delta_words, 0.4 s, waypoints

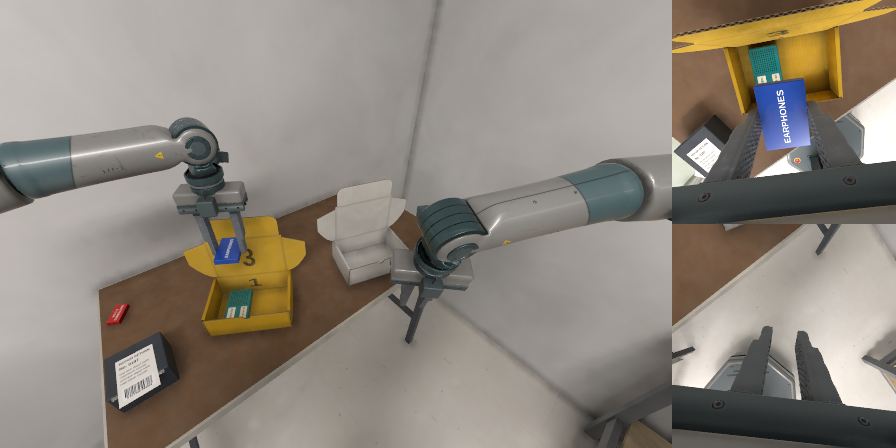R 167 476 346, 4 97 26, 99 0 -13, 28. L -256 428 459, 0 100 0, 99 0 11, 54. Base. Camera 704, 0 61 79, 100 0 0

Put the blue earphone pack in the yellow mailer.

R right 0 L right 55 down 175 away 10 ccw 2 close 3 B500500500
